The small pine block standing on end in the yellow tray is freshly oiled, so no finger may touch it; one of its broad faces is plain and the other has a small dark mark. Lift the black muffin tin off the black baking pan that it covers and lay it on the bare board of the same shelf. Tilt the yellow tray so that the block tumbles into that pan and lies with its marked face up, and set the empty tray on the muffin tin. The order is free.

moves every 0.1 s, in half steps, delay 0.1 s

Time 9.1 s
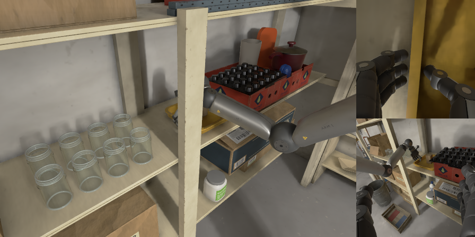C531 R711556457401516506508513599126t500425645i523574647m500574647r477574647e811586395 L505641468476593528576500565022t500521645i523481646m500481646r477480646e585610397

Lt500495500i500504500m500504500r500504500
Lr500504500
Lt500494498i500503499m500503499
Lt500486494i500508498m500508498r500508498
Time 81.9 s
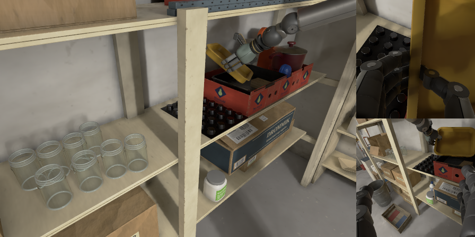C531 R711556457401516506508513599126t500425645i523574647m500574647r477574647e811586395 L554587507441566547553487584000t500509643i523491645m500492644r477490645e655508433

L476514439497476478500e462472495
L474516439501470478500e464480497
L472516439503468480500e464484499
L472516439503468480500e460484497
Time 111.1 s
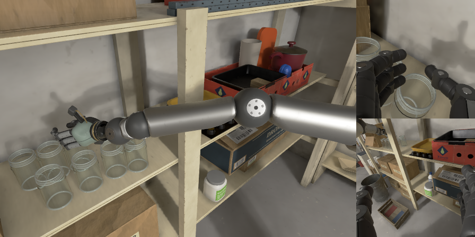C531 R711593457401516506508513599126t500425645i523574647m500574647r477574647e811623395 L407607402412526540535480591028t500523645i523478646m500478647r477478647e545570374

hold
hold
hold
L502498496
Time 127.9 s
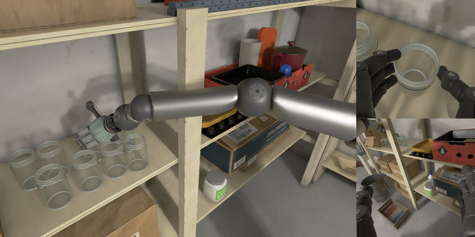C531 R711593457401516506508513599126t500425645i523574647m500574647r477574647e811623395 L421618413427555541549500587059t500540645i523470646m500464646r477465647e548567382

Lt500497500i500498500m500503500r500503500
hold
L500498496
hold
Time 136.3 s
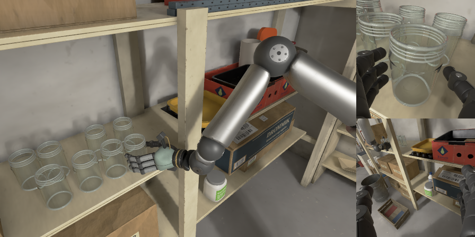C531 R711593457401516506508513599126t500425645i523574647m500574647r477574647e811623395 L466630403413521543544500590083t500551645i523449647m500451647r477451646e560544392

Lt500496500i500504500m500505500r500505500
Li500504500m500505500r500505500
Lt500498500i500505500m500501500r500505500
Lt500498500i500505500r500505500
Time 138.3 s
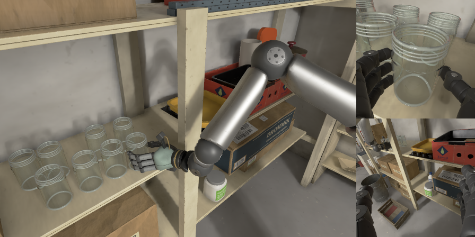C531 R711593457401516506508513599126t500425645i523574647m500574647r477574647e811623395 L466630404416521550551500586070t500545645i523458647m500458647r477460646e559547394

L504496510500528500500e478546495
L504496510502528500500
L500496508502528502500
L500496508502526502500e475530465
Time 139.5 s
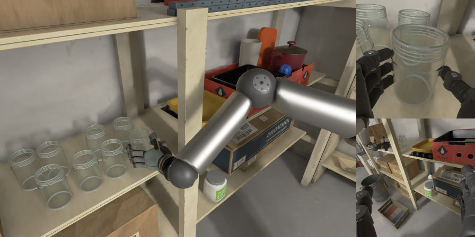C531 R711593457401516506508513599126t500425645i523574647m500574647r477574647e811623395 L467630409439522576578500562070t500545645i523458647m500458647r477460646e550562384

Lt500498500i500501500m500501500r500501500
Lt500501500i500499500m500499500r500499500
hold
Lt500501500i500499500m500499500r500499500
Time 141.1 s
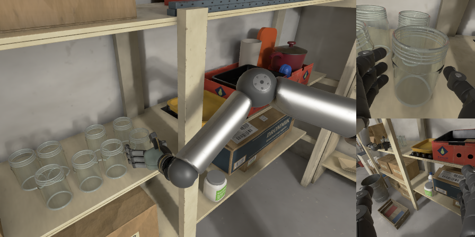C531 R711592457401516506508513599126t500425645i523574647m500574647r477574647e811623395 L467629410439522576578500562085t500552645i523450647m500450647r477450646e550561384

R502452496e498458504 L502450496e502456502
R502452496e498456504 L502448496e502456502
R504456498e498458504 L504454498e500458502
R502462498e498460500 L502462498e498462498
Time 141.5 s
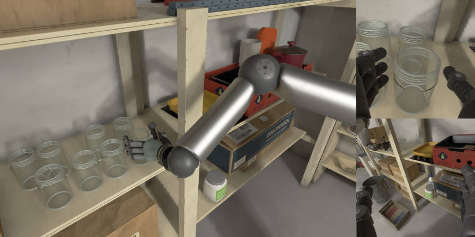C531 R711583457401516506508513599126t500425645i523574647m500574647r477574647e811615396 L467619409439522576578500562085t500552645i523450647m500450647r477450646e550553384

R502478498e500472496 L502478498e496476496
hold
hold
hold
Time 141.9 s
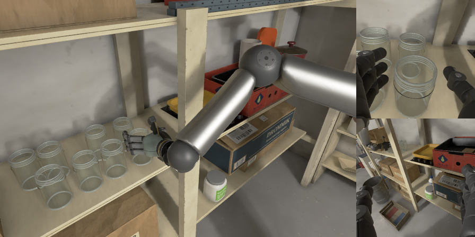C531 R711579457401516506508513599126t500425645i523574647m500574647r477574647e811609395 L467616409439522576578499562085t500552645i523450647m500450647r477450646e550547384

hold
hold
L506494492500496500500
L515492484498490500500e510472506
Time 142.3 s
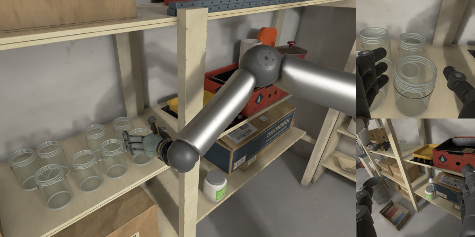C531 R711579457401516506508513599126t500425645i523574647m500574647r477574647e811609395 L467616409439522576578500562085t500552645i523450647m500450647r477450646e550547384

L525490475494482500500e520452511
L535488465492474498500t500496500i500501500m500502500r500502500e529442523
L542490455492470494500t500492500i500504500m500505500r500506500
L544494451492468492500t500489500i500508500m500508500r500509500
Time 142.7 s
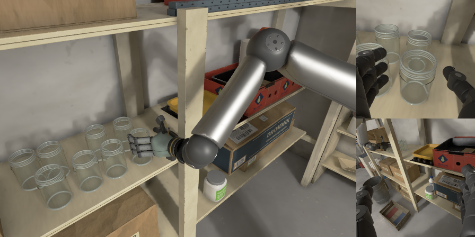C531 R711579457401516506508513599126t500425645i523574647m500574647r477574647e811609395 L472614403428525565567502574082t500550645i523450647m500451647r477451646e554538387

L544502447494468488500t500490500i500510500m500510500r500511500
R500498496 L544506445497468484500i500511500m500511500r500511500
L544510441497468482500t500495500i500512500m500512500r500511500
L544510441499470482500t500494500i500512500m500512500r500512500
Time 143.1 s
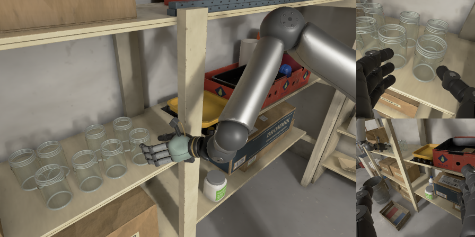C531 R711579457401516506508513599126t500425645i523574647m500574647r477574647e811609395 L481615392418535545548499588061t500540645i523462647m500462647r477463646e562528394

L544510441499470482500t500492500i500512500m500511500r500510500e539460519
L544510445499470482500t500489500i500505500m500505500r500505500e543460520
L544510455501470480500t500497500m500501500r500501500e547464524
L543508465503470480500t500496499i500503499m500503499r500503499e549468528
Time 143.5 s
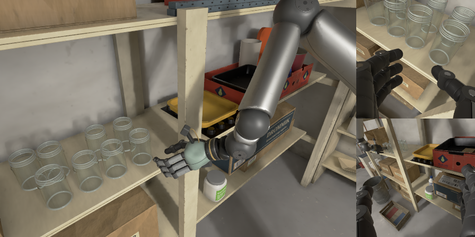C531 R711579457401516506508513599126t500425645i523574647m500574647r477574647e811609395 L490618380415546526526494596042t500532645i523473647m500473647r477473646e570520398

L543504481509472480500t500498500i500502500m500502500r500501500
L540502499513474480500i500501500m500501500r500499500
L540500509517474481500t500497500i500502500m500501500r500501500
L540498513519474481500t500499500i500501500r500501500
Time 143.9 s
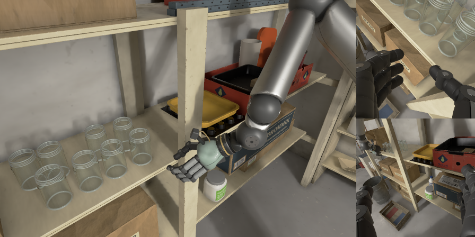C531 R711579457401516506508513599126t500425645i523574647m500574647r477574647e811609395 L499619377419557513505484599038t500530645i523474647m500474646r477474646e580514403

L542498513519474481500t500499500r500500501e553474518
L541498515519474481500t500496499i500502499m500502500r500501500e553476516
L539498515517474481500t500499500i500500499m500501500e550480514
L539500515517474481500t500498500i500501500e546480510
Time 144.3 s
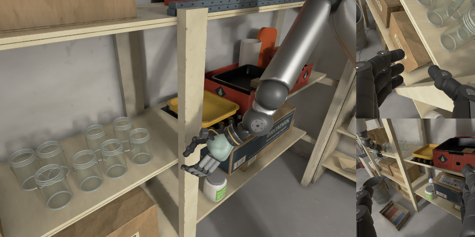C531 R711579457401516506508513599126t500425645i523574647m500574647r477574647e811609395 L508620381425566507483471594035t500527645i523476646m500475646r477474647e591508407

L539500515519474481500i500499500m500499500
L538500513519474481500
L537498515519476481500i500499500
L541498519519478481500
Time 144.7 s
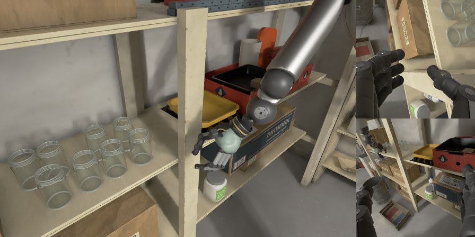C531 R711579457401516506508513599126t500425645i523574647m500574647r477574647e811609395 L517620384435576503460463584034t500526645i523475646m500475646r477475646e600504408

L547500530517484481500
L555498542515490480500e540480489
L562496556513498480500e547478486
L568496566513506478500
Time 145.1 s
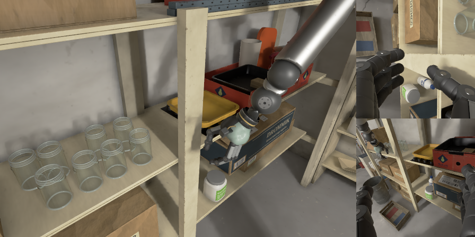C531 R711579457401516506508513599126t500425645i523574647m500574647r477574647e811609395 L528620392446584506446460574034t500526645i523475646m500475646r477475646e608500406

L570496572513510478500
L565496574513510480500
L551498578513508484500e526492493
L533500577514506490500e512496496
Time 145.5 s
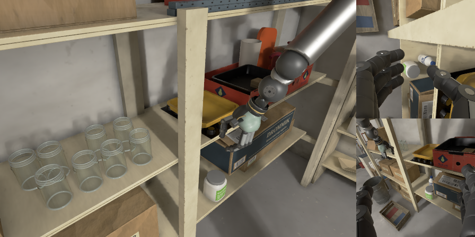C531 R711579457401516506508513599126t500425645i523574647m500574647r477574647e811609395 L542620409459590517445461574034t500526645i523475646m500475646r477475646e617496403

L511500578516504497500e502504506
L497498582518504499500e496510514
L491498582518502501500e491512518
L489500582518502503500e489514520
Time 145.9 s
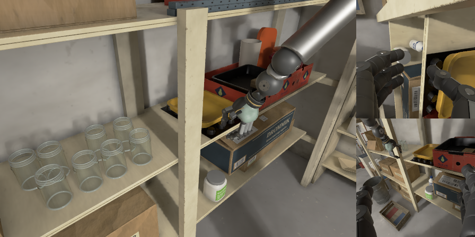C531 R711579457401516506508513599126t500425645i523574647m500574647r477574647e811609395 L544620427462588529446454570034t500526645i523475646m500475646r477475646e619496404

L489500582518502503500e489516522
L489498580518500503500e489516522
L491498578518500503500e489516522
L492498570516502503500e489516522
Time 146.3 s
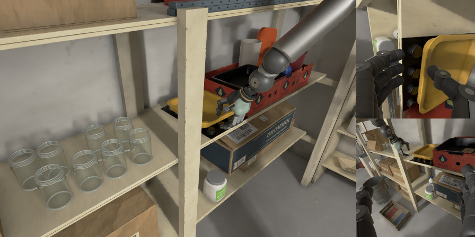C531 R711579457401516506508513599126t500425645i523574647m500574647r477574647e811609395 L542620446461583540447444564034t500526645i523475646m500475646r477475646e616499408

L494500550512502502500e493514518
L497498532508500502500e496510512
L500498514e498506506
Le500504504
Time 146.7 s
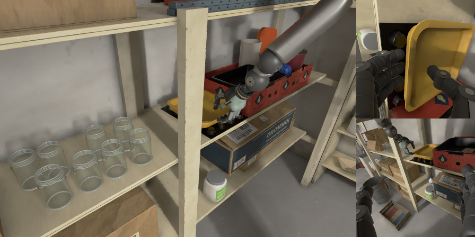C531 R711579457401516506508513599126t500425645i523574647m500574647r477574647e811609395 L541620457460579546449439560034t500526645i523475646m500475646r477475646e614502412

L500498496
hold
hold
hold
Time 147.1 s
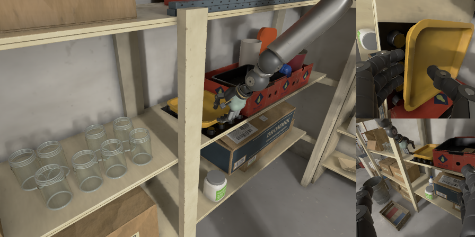C531 R711579457401516506508513599126t500425645i523574647m500574647r477574647e811609395 L541620457459579546449439560034t500526645i523475646m500475646r477475646e614502412

L498498498
L498500498
hold
hold
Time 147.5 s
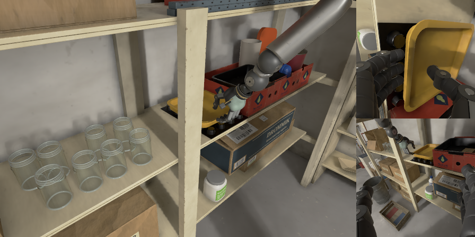C531 R711579457401516506508513599126t500425645i523574647m500574647r477574647e811609395 L540620457459579546449439560034t500526645i523475646m500475646r477475646e614502412

hold
L498504500498502498500t500497500i500503500m500503500r500503500
L494512504494502496500t500498500i500501500m500501500r500501500
L490524508490502492500t500495499i500502500m500503500r500502500
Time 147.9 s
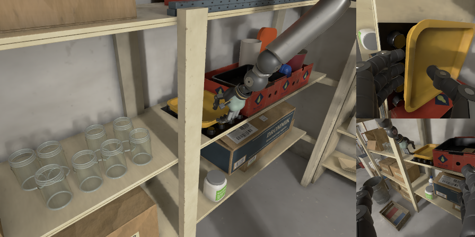C531 R711579457401516506508513599126t500425645i523574647m500574647r477574647e811609395 L540621457461580545449440561032t500525645i523476646m500476646r477476646e614502412

L488534510488502490500t500498500r500502500
L486536512490502492500i500500501m500501500r500501500
L486534512494502494500t500496499i500502500m500502500r500502500
L490528510496500496500t500500501i500502500m500501500
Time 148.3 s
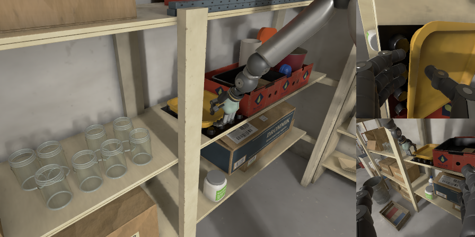C531 R711579457401516506508513599126t500425645i523574647m500574647r477574647e811609395 L537629460467586540446448566028t500523644i523477647m500478646r477478646e609507416

L492522508498500498500t500498500m500501500r500501500
L496514506t500501500
L498508502t500501500
L498502500500500500500
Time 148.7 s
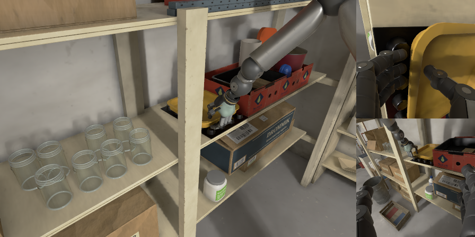C531 R711579457401516506508513599126t500425645i523574647m500574647r477574647e811609395 L536633462468587538445450567025t500522644i523479646m500479646r477479646e605512419

hold
hold
Lt500499500i500501500m500501500r500501500
Lt500496500i500505500m500504500r500504500
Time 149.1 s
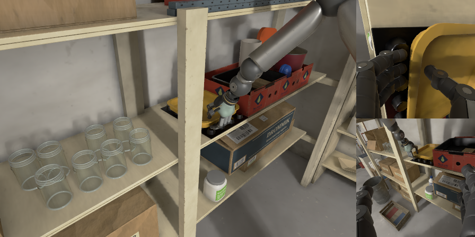C531 R711579457401516506508513599126t500425645i523574647m500574647r477574647e811609395 L535634462468587538445450567026t500522645i523479646m500479646r477479646e605512419

hold
Lt500496500i500505500m500504500r500504500
Lt500496500i500505500m500504500r500504500
Lt500496500i500505500m500504500r500504500
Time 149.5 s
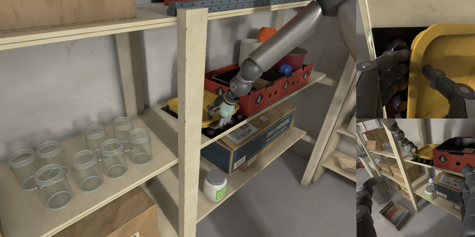C531 R711579457401516506508513599126t500425645i523574647m500574647r477574647e811609395 L535634462468587538445450567018t500518644i523484646m500483646r477483646e605512419

Lt500496500i500505500m500504500r500504500
Lt500496500i500505500m500504500r500504500
Lt500496500i500505500m500504500r500504500
Lt500496500i500505500m500504500r500504500
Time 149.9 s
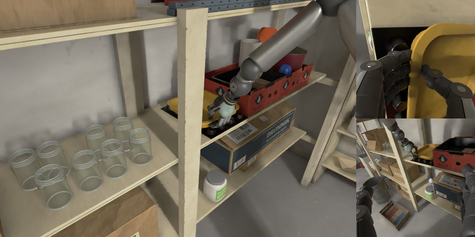C531 R711579457401516506508513599126t500425645i523574647m500574647r477574647e811609395 L535634462468587538445450567009t500514645i523489647m500488646r477488646e605512419

Lt500501500i500500499m500505500r500504500
Li500499499m500502500r500505500
Lt500497499i500503499m500500499r500500499
Lt500493498i500505499m500501499r500500499
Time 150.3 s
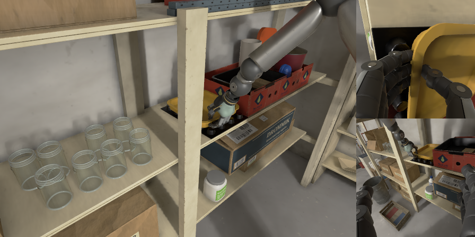C531 R711579457401516506508513599126t500425645i523574647m500574647r477574647e811609395 L535634462468587538445450567007t500515645i523490646m500490647r477491647e605512419

Lt500490497i500506499m500503499r500502499
Lt500491497m500504499r500503499
Li500506498r500504499
hold
